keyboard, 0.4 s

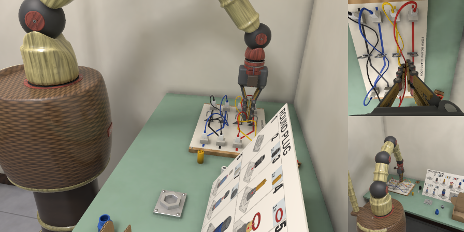R 261 462 925, 0 100 0, 97 0 -23, 1. Camera 531, 0 45 89, 100 0 0

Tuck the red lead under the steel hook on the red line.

> d7 f27 s1 e1 x1
